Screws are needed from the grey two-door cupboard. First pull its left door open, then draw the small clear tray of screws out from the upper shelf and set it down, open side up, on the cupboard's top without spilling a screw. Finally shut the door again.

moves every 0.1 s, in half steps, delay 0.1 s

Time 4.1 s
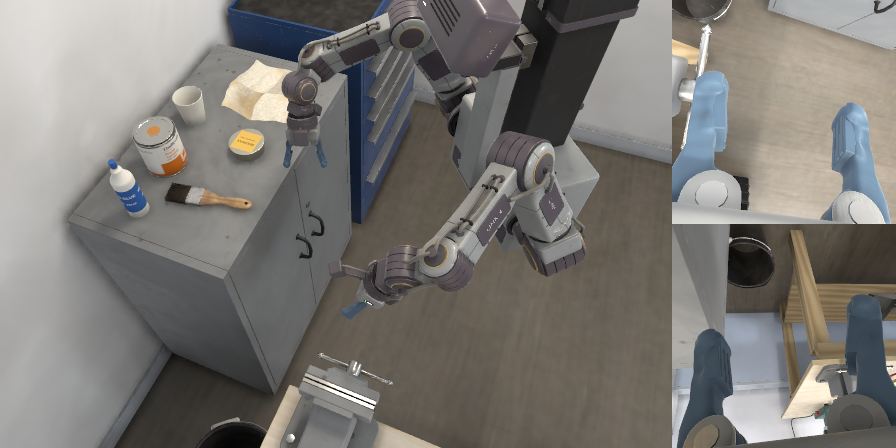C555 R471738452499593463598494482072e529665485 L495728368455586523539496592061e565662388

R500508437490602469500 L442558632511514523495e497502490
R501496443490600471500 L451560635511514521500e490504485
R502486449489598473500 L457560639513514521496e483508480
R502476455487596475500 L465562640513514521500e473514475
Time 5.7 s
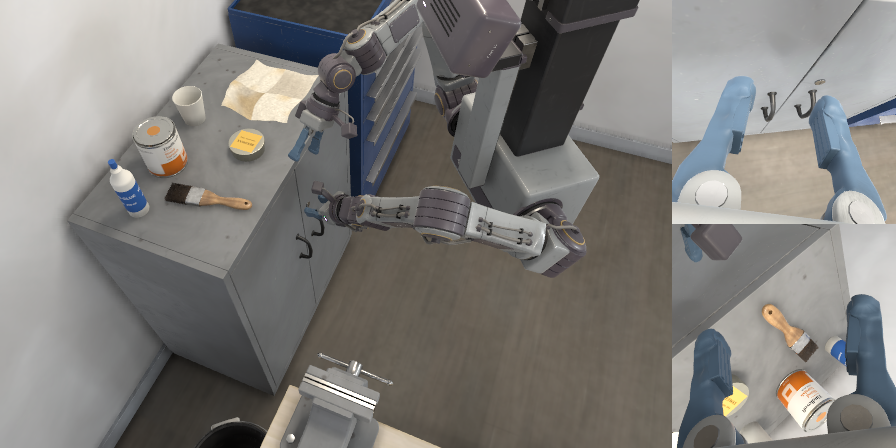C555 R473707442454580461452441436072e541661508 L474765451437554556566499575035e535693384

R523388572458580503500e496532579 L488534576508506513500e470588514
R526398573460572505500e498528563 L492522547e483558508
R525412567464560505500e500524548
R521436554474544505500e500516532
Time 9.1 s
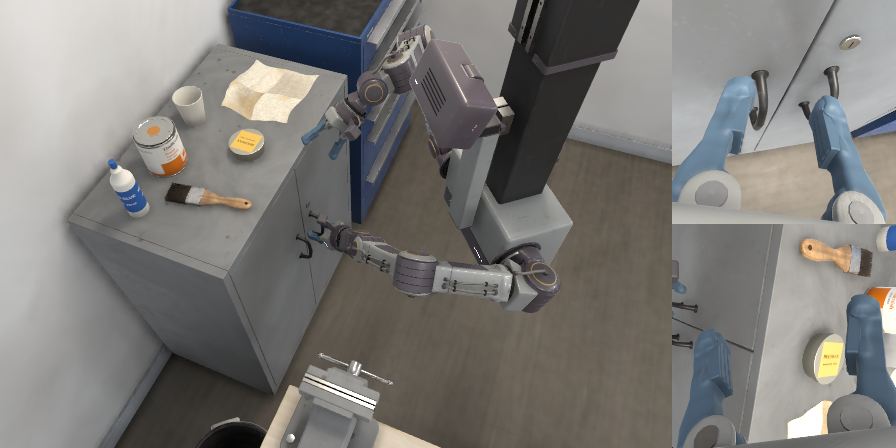C555 R479728458433567468433427488072e540708523 L472813461436548559568500574035e530747387

R500556500e500556500 L500556500e500554500
R500554500e500556500 L500554500e500554498
R500556500e500556500 L500554500e500554498
R500554500e500556498 L500554500e500554498
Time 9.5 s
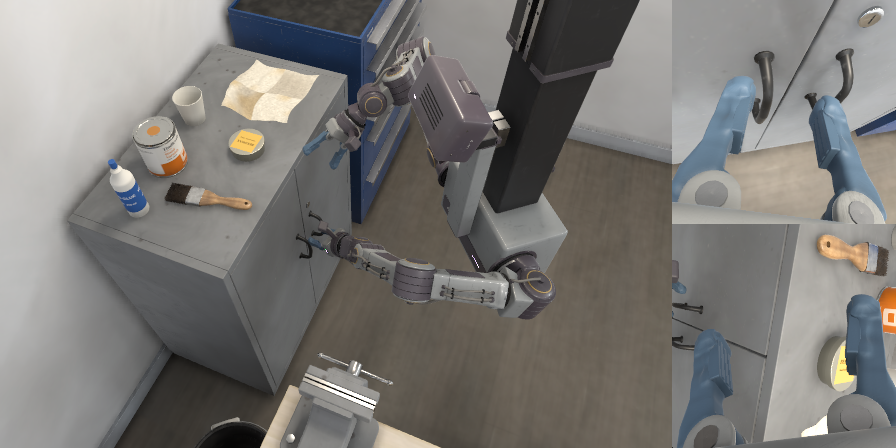C555 R479737458433567468433427488072e540717523 L472821461436548559568500574035e530756387

R500556500e500556498 L500556500e500556500
R500556500e500556498 L500556500e500556500
R500552500e502556498 L500552500e502552498
R500544500e503552494 L500544500e502546498
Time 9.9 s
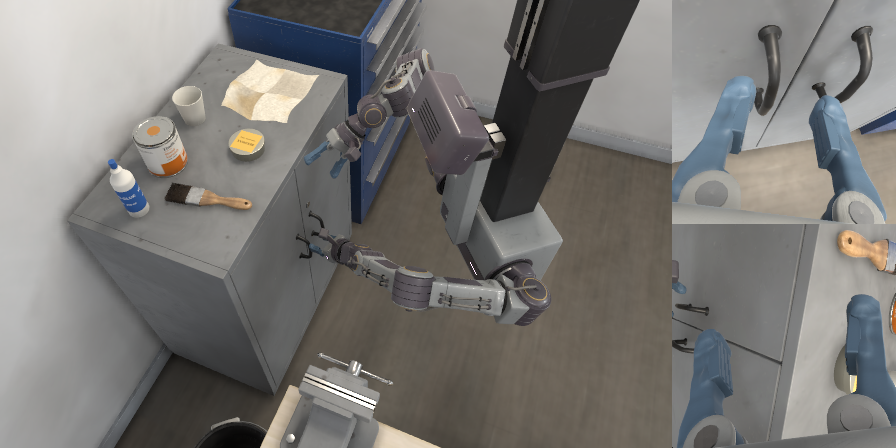C555 R479745458433567468433427488072e540726523 L472830461436548559568500574035e530764386

R500532500e503540496 L500532500e502534498
hold
L500508500
hold
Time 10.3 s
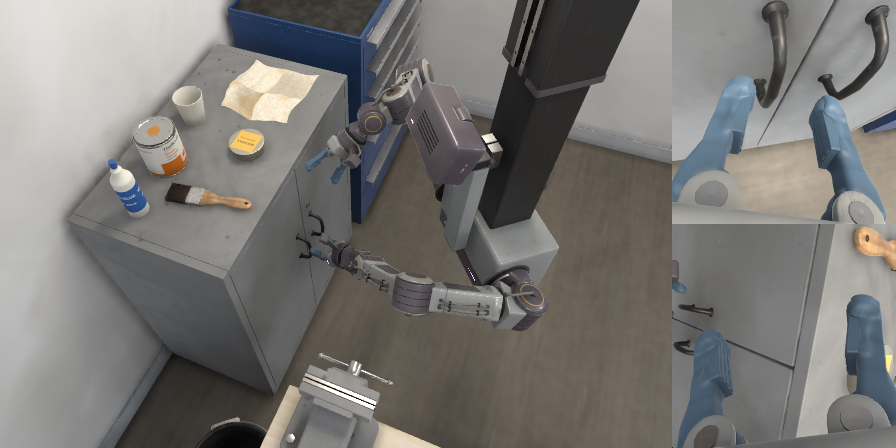C555 R479749458433567468433427488072e541730522 L472833461436548559568500574035e531768386

hold
R500502500496504499500 L496514502500502500500
R500502500491510495500 L491528507e493534505
R500502500483516492500 L482548514e491558507
R500500500476522489500 L476562519500500500497e490578513
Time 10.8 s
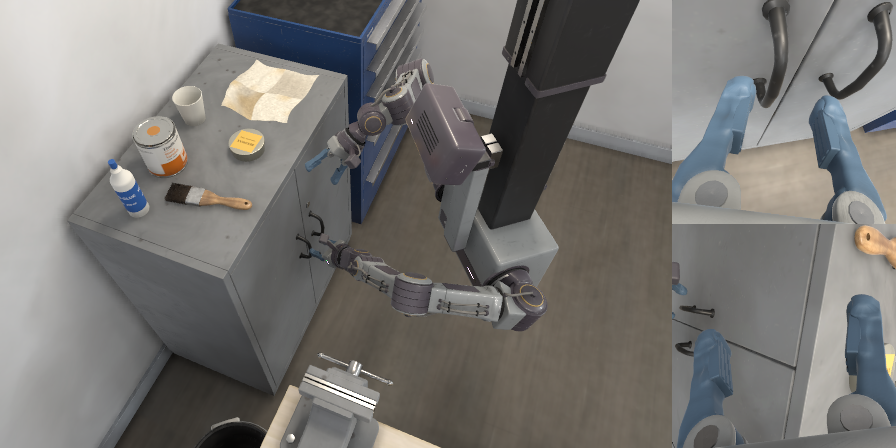C555 R479749458433567469432427491072e541730522 L471836461436548560568500573035e530772387

R500500500472528487500 L471568524e492590517
R500500500468532486500 L467566526500500500494e499592522
R500502500466534484500 L465554529e504584528
R500502500464536484500 L465542529498500500496e508574531
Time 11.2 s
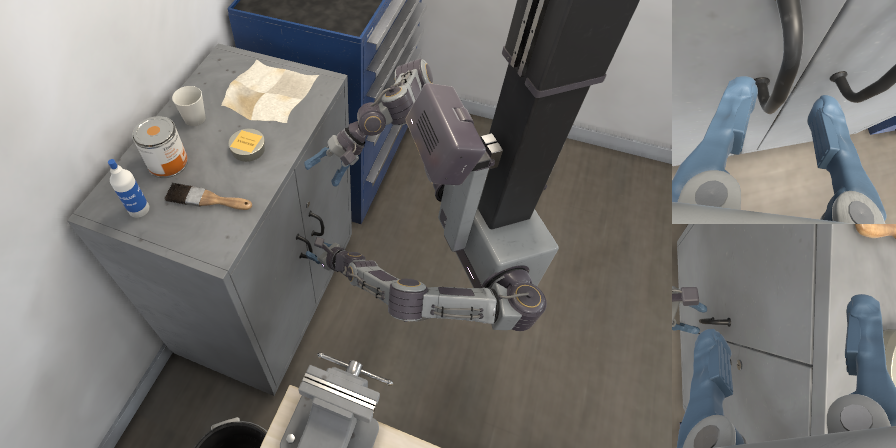C555 R479749458433567469427432512072e540731522 L467845465436548560568500573029e529786390

R500500500464536484500 L470528530e511560535
R500500500464536484500 L473518526500500500474e510546533
R500500500463536482500 L480512519e510530527
R500500500463536482500 L491506509500500500500e504516516
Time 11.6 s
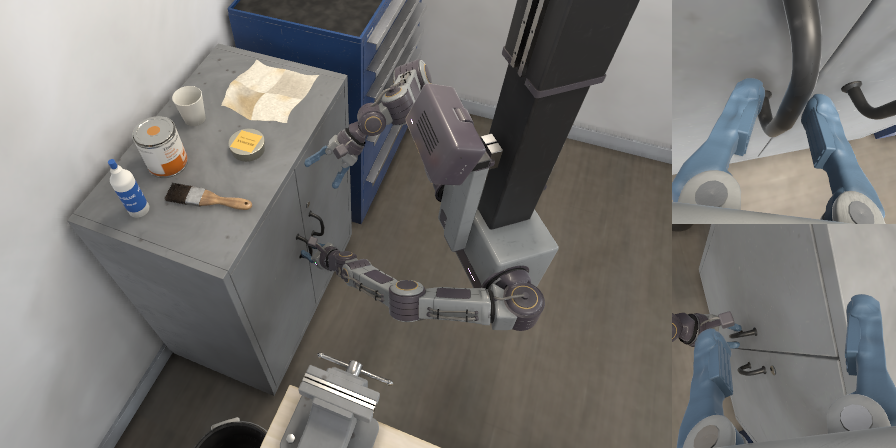C555 R479749458433567469426444537072e539731522 L462850469436549560569500573019e530794395

R500500500464534484500 L509502495e497500490
R500500500464534484500 L528500482500502498500
R500500500466536484500 L550500463498504498500
R502502498465536482500 L570500447498506498500
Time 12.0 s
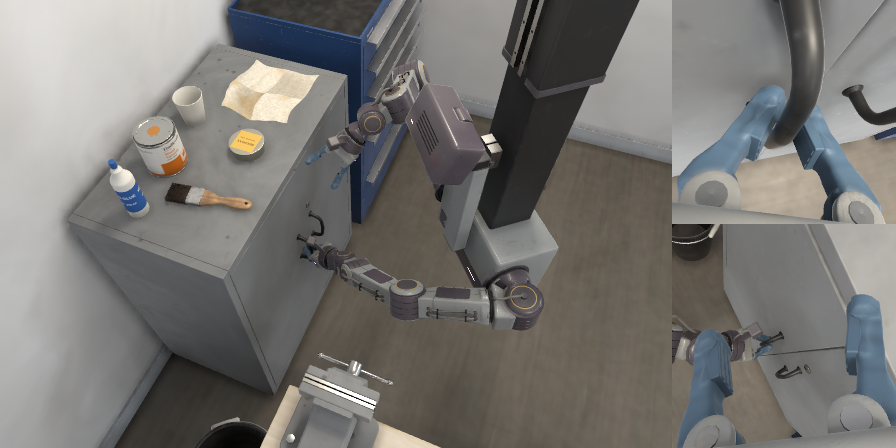C555 R478749458433567468431459560072e538732522 L463850469437549560569500573000e530793392

R503502496463536482500 L591500424496506497500
R503504496464536484500 L603500406496508497500
R499504496464536484500 L601500392495508495500
R493512495466536484500 L592500385496508497500
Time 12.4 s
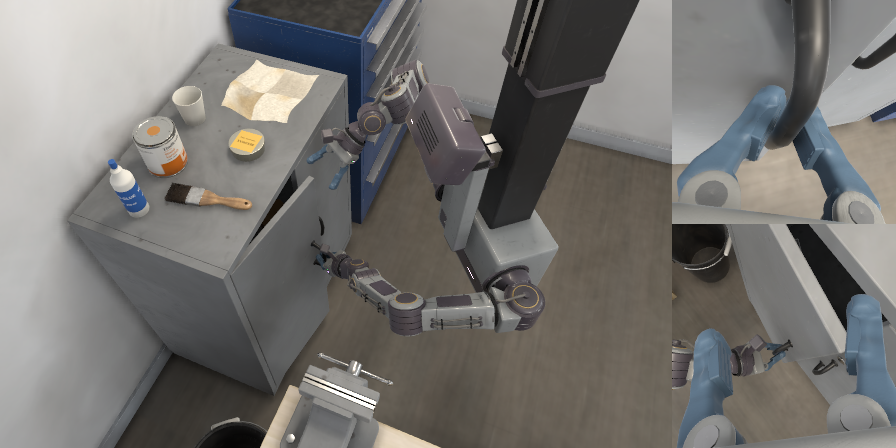C555 R479749458433567468442478578072e538732522 L476850458439550561571501570000e529786376

R484540488466534488500 L585500378497508494500
R475574479471530492500 L578502371498508496500
R470594474479522497500 L565502375498508496500
R477574479488514498500 L543502410
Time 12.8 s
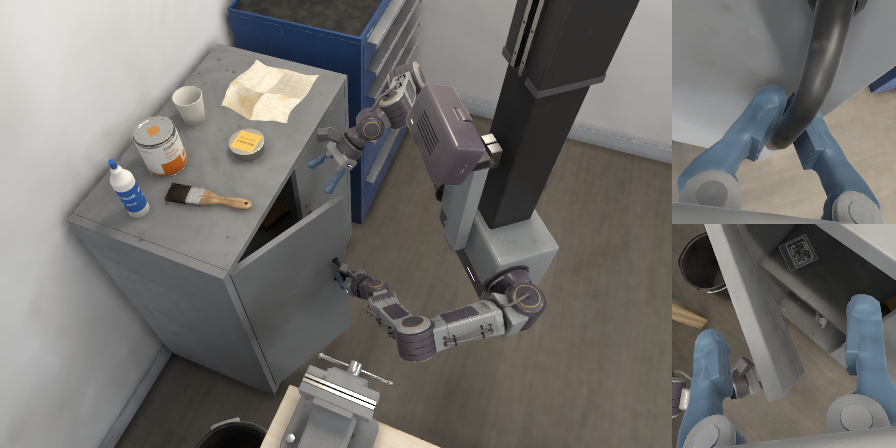C555 R476756456432566469456496590072e533735522 L490850440443553563574500567000e534781358

L522502451498504498500
hold
hold
hold
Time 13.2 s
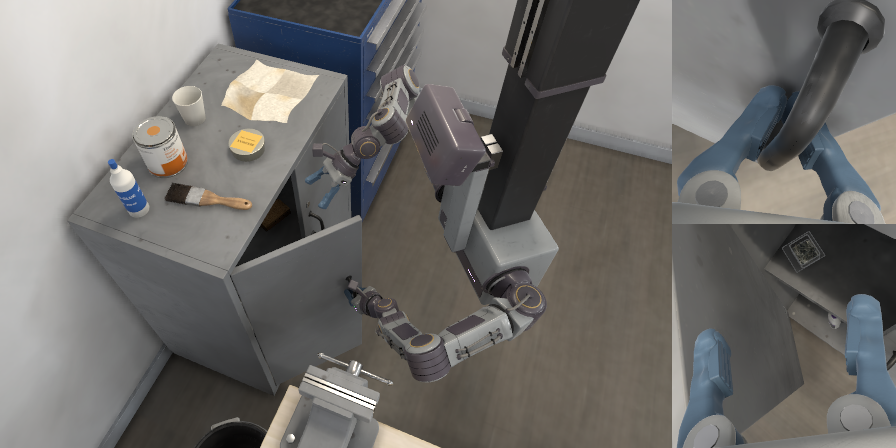C555 R474763454431565470460500592072e531736522 L494850432445554564576500565000e537780353

hold
R498514496 L508500487
R491530491500502502500 L515500472
R482558486498504502500 L521500445500502498500
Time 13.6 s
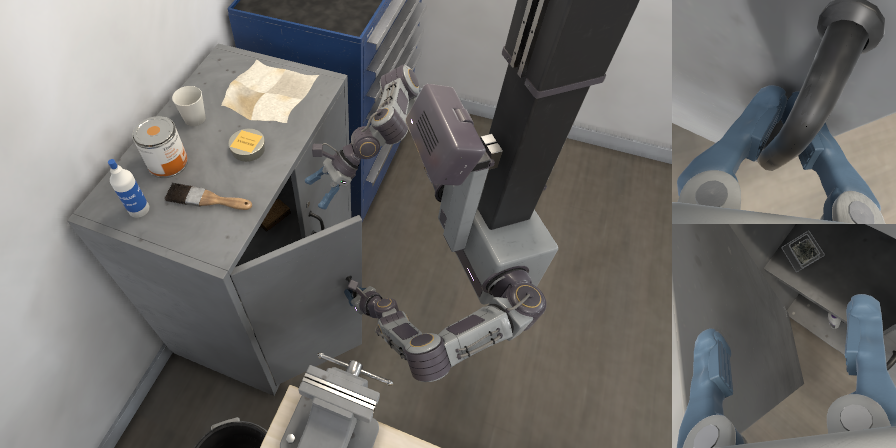C555 R474764454431566470460500591072e531736522 L494850431445554564576500565000e538779352

R475580479499504504500 L528500420498504498500
R469602476497506506500 L529502395498504496500
R463616477497508508500 L527502380498506496500
R457624481495510511500 L522502370498506496500
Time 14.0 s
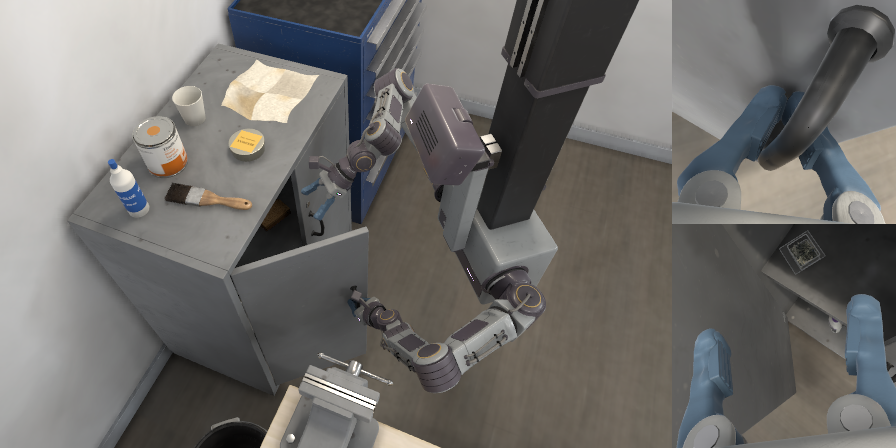C555 R469776451428564471462500593072e525739519 L497850419447555564577500564000e545777342

R454628486495512511500 L515502367496508497500
R451628492496514513500 L507502364496508497500
R447628497496514513500 L499504365496508497500
R444628503496516515500 L494504374
